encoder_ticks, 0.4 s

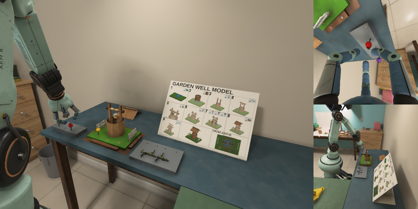R joints -34 1 137 -50 10 -38, 334 223 97, 39 21 -90, -46 89 0, 32, tips 0 -24 147, 21 12 147, -21 12 147. Torso joints 184. Base. Camera -148 -398 454, 87 31 -37, 35 -94 4
1660,2061,3605,1481,2165,1620,32,0,-24,147,21,12,147,-21,12,147,184,0,0,2048

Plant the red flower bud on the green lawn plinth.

1665,2115,3617,1133,2139,1967,32,0,-24,147,21,12,147,-21,12,147,184,0,0,2048
